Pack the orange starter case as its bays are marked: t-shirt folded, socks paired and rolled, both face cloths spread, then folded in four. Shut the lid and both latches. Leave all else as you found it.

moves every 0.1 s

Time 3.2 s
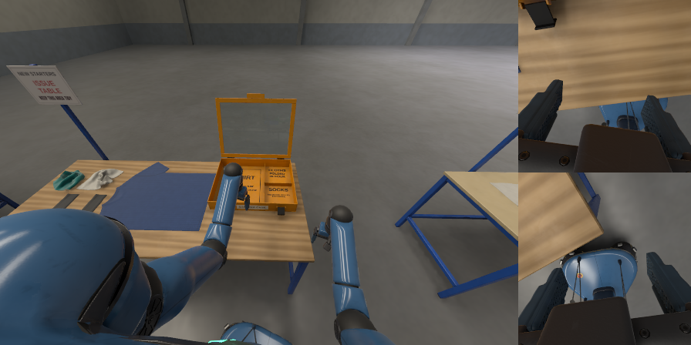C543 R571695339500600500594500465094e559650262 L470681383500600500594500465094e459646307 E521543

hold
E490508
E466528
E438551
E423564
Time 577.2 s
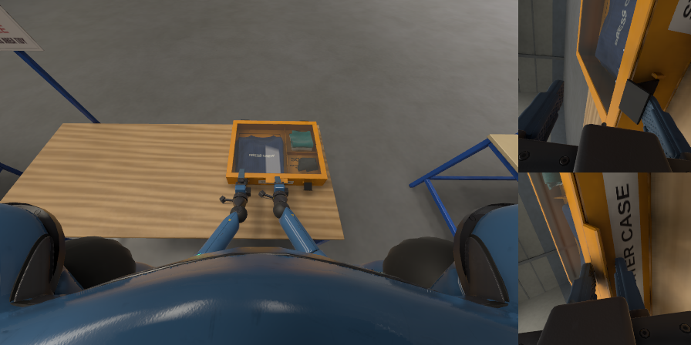C560 R522713361500547588500588453026e553653244 L476702361501531595500595469092e440653241 E500560

L499499506
L500499506
L500499505
L500499505
L500500505
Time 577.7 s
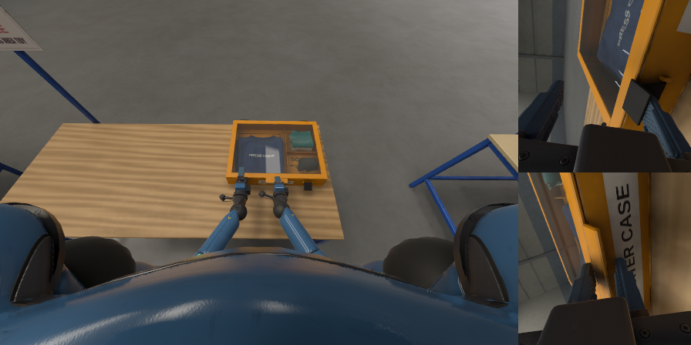C560 R522713361500547588500588453026e553653243 L476701363501531595500595469092e441653242 E500560

L500500505
L500500504
L500501504
L499501505
L499500505
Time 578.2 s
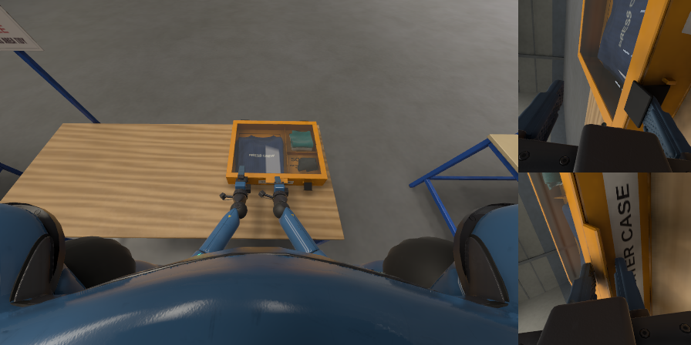C560 R522713361500547588500588453026e553653244 L476701364501531595500595469092e441653243 E500560

L500500505
L500500506
L500500507
L500499507
L501498508
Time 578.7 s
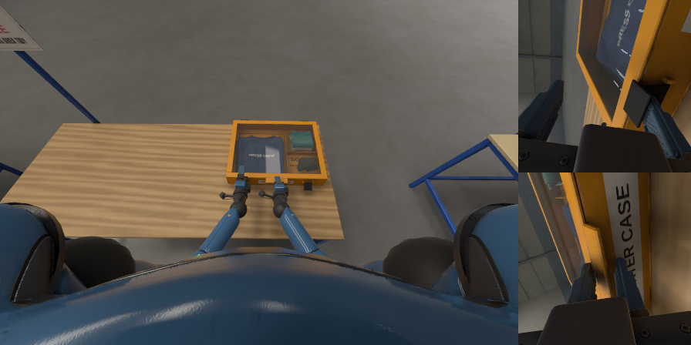C560 R522713362500547588500588453026e553653244 L476701365501532595499595468092e442653244 E500560

L501498509
L500498509
L500498508
R501509499
hold
R501510499
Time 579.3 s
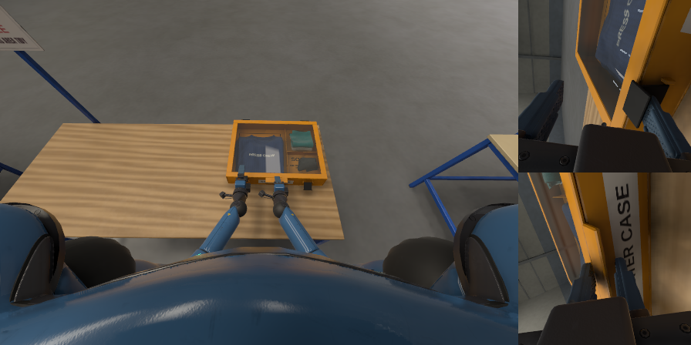C560 R522713362500547588500588453026e553653244 L476701366501533594499594467092e442653244 E500560

hold
hold
R501512499
R501515499
R501516499
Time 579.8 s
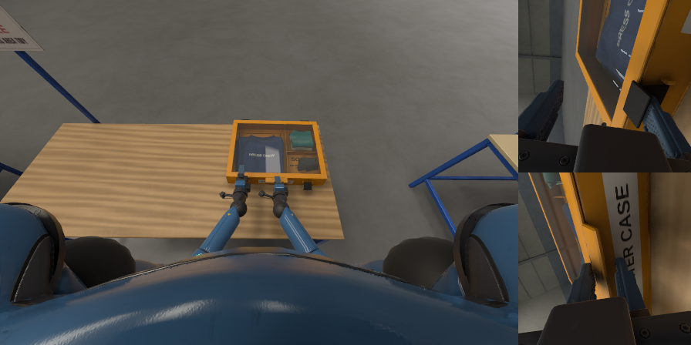C560 R522713362500546589500589454026e553653245 L476701366501533595499595467092e442653244 E500560

R502517499496500500506
R502518499
hold
R502519499
R502520498
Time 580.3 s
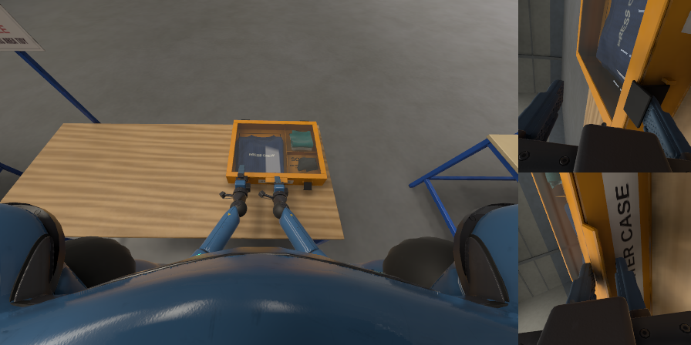C560 R522713363500545590500590455027e553653245 L476701366501532595499595468092e442653245 E500560

hold
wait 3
L501499508
L501498509
L501498510
hold
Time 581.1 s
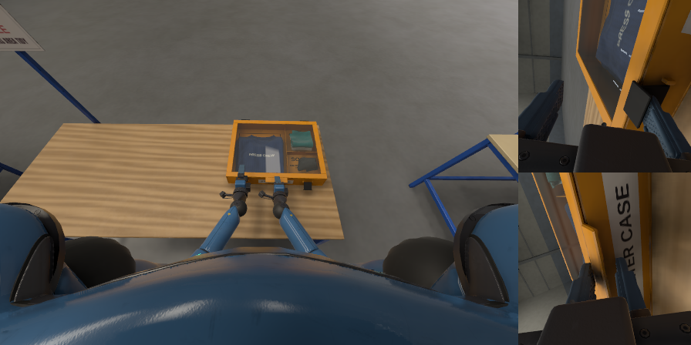C560 R522713363500544590500590456027e553653246 L476701367501533595499595467092e442653245 E500560

L500498511
L500497512
hold
L501496512
R502520498 L501497513
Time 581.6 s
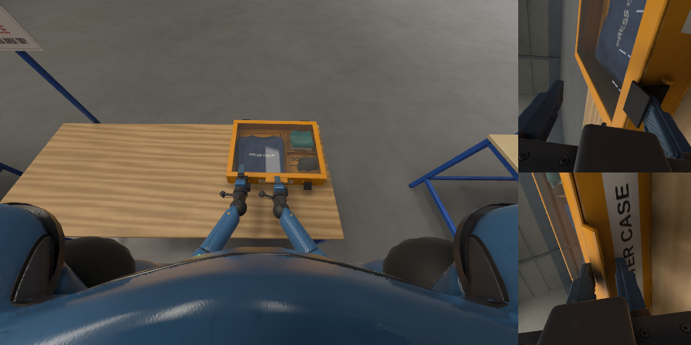C560 R522713363500544590500590456027e553653246 L476701367501533594499594467092e442653246 E500560

L500496513503499499500
L500496513
R502521497 L500497511
L500497512
L500497512
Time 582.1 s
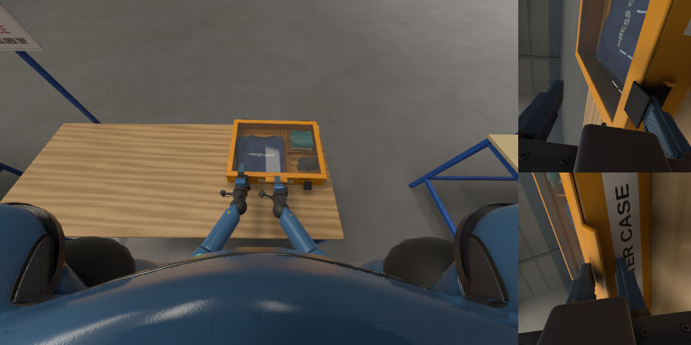C560 R522713363500544590500590456027e553654246 L476701368501533594500594467092e443654247 E500560

L500497513
L500497513
R502522496
hold
hold
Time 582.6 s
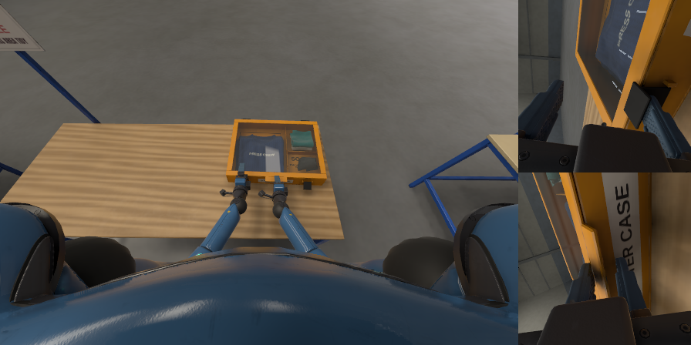C560 R522713363500544590500590456028e553654246 L476701369501533594500594467092e443654247 E500560

hold
hold
L500498508
L500498506
L500499503
L500500501
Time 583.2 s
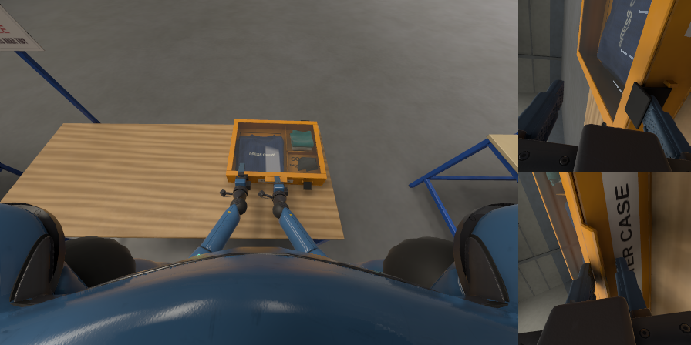C560 R522713363500544590500590456028e553653246 L476700368501532595500595468092e443653246 E500560

L500502497
L500502494
L500503492
R503521495 L500504492
L500505490
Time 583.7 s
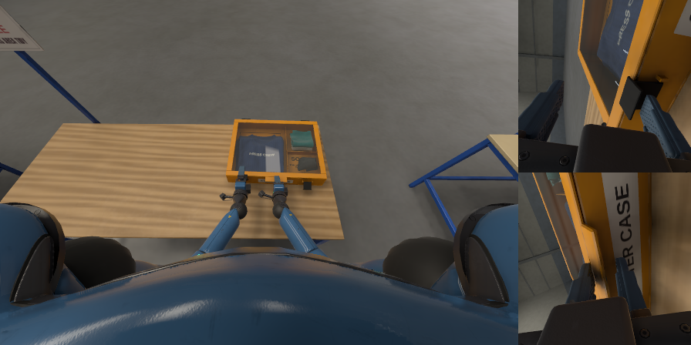C560 R522713363500544590500590456027e553653245 L476701364501531595500595469092e441653243 E500560

L500505490
L500503495
hold
hold
R503521495
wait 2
L501502503
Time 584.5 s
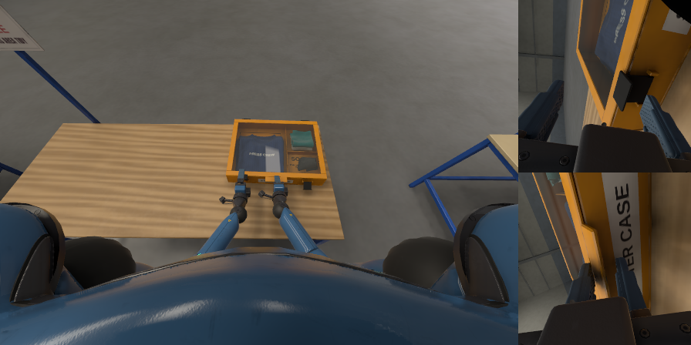C560 R522713363500544590500590456027e553653245 L476702360501531595500595469092e440653241 E500560

hold
hold
hold
R503521495493501499510
R503520495493501499515 L500502502499500500500
L501503501
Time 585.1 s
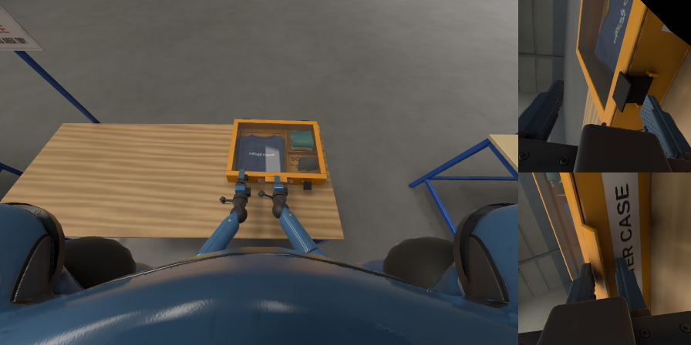C560 R522713363501544590500590456027e553653245 L476702360501531595500595469092e440653241 E500560

R503520495493501500522 L501503501499500501496
R503519495 L501503501498500501500
R502511499494501499510 L501503501498500500494
R502508500 L501503500498500500500
R502505500496500500503 L501503499498500500492
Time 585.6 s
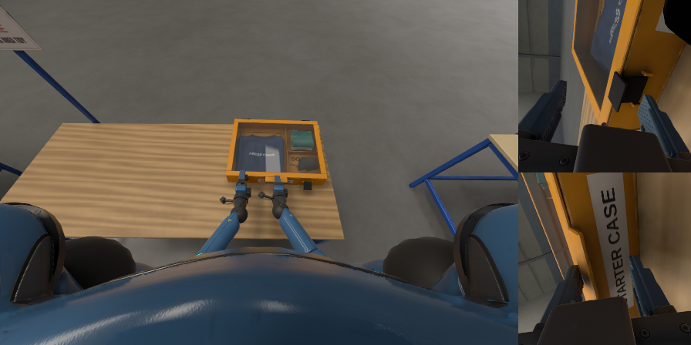C560 R522716361501548588500588452056e553653244 L477703359501534594500594466086e440653240 E500560

R503503496495501500500 L501504499498500500500
R503499492494501500503 L502505499497500500494
R504497487493500500500 L503506499497500500500
R505494483493500500500 L504506498497500500495
R506495482493500500500 L505506497497500500500
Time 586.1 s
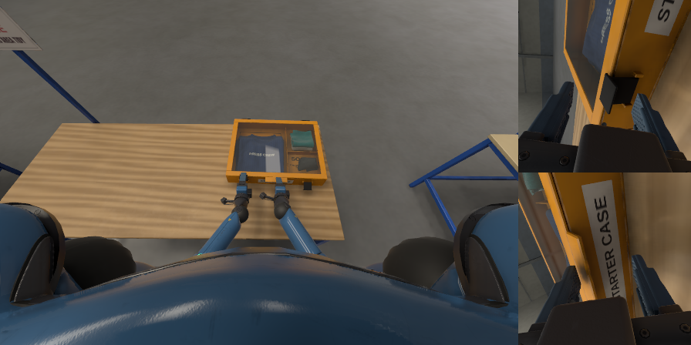C560 R524715355501557582500582443063e555653239 L478706358501538592500592462070e440653240 E500560

R506496484493500500504 L506506498497500500494
R509497488494500500500 L507506499497500500500
R513499490494500500500 L510505500497500500494
R517500492494499500500 L514504501497500500500
R521501492494499500500 L516504500497500500495
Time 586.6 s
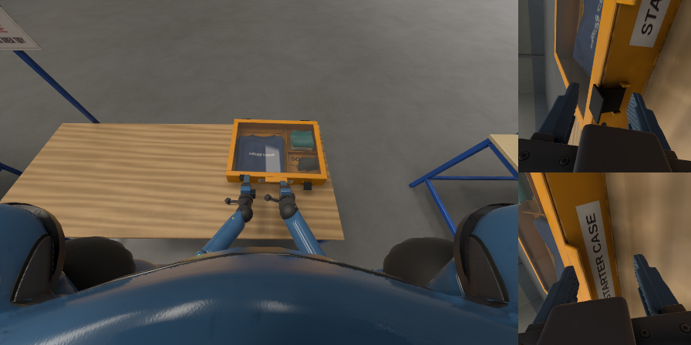C560 R529713348501566575500575434067e557652232 L482709358501543590500590457058e442653243 E500560

R524501493495499500500 L518504499
R525500493495499500504 L519503500498500500497
R524500494497499500500 L519503500498500500500
R523500495498498500505 L519502500498500500500
R522501496 L517503500498500500500
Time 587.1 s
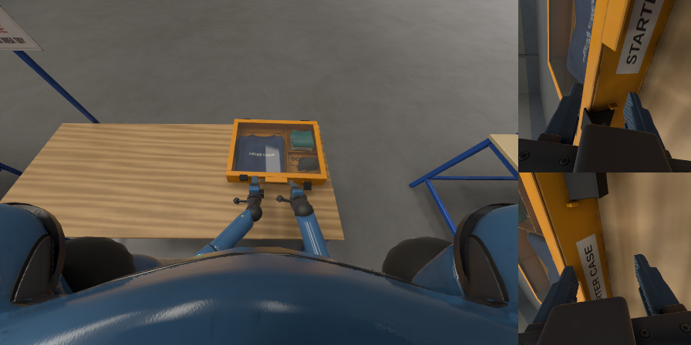C560 R543714345498572569502569428072e554651227 L493710358500547588500588453050e445653249 E500560

R522501496500499499503 L517502501498500500496
R521501496 L517502501
R520501496501498500500 L517501501499501500500
R520501497 L516502501498501500500
R520501497502498500505 L517501502
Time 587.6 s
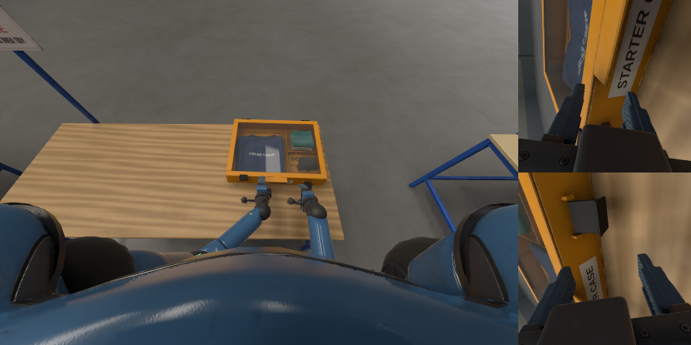C560 R553714343497572570504570428075e550651225 L501711358501549587499587451046e450653253 E500560

R519501497503498500500 L517501503499500500500
R518502498503499500500 L516501503
R511501499502499500500 L510501501
hold
L500500500
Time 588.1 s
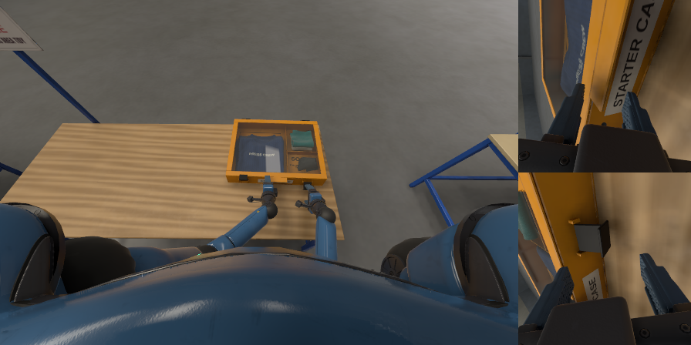C560 R561715342494569572505573431080e546651225 L509712359501550587499587450046e455652257 E500560

hold
hold
hold
L500499499
L500499498
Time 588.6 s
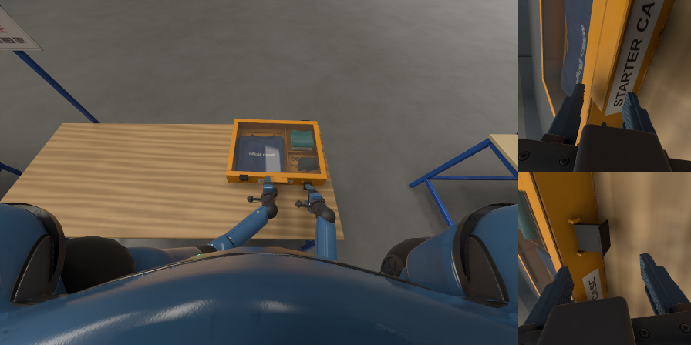C560 R561715342494569572505573431080e546651225 L509712359501550587499587450046e455652257 E500560

L500499498
hold
hold
R501500500501500500504
R502502503504499500500 L502500501
